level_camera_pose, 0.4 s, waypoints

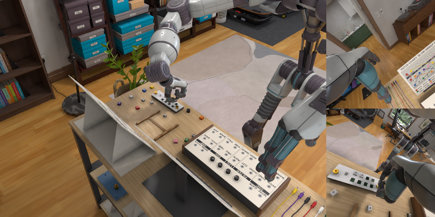R 56 868 1053, 0 100 -1, 84 1 54, 2, tips 24 41 134, 27 71 136, 9 56 79. L 262 453 369, 0 100 0, 86 0 51, 119, tips 22 14 152, 30 -130 154, 6 -130 154. Base. Camera 936, -1 66 75, 100 1 0
R514717513500600499584501554002t500500500i500500500m500500500 L566613342500600500586500551119t500500500i500500500m500500500 B500500500

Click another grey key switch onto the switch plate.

R511724525500600500579500561000t501506498i501494497
